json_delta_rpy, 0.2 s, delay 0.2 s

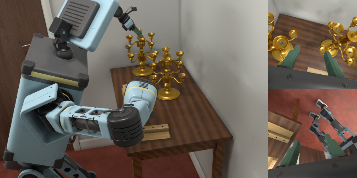R 332 -146 254, -25 20 -95, -72 -70 4, 60. L 502 638 363, 62 1 -78, 2 -100 0, 59. Base. Camera 249 -1234 1055, 9 86 -50, 99 -14 -8

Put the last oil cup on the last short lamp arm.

{}
